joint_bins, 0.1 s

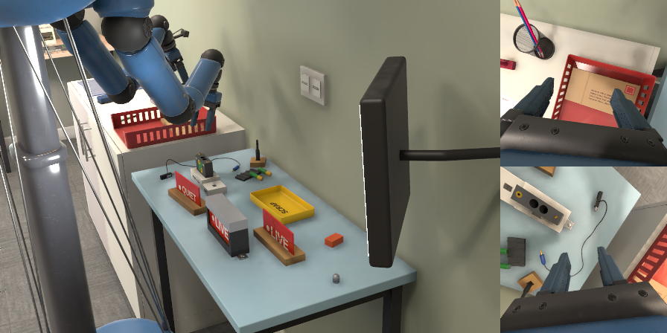R joints -39 36 72 14 -114 12, 464 159 166, -22 11 -97, -50 84 21, 46. L joints 31 31 97 3 -103 142, 586 509 260, 39 17 -90, -9 -97 -22, 94. Torso joints 725. Base. Camera -508 -1575 824, 51 77 -38, 82 -57 -5

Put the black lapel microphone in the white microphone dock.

125 131 118 131 128 142 125 128 128 128 128 128 128 255 128 128 128 128
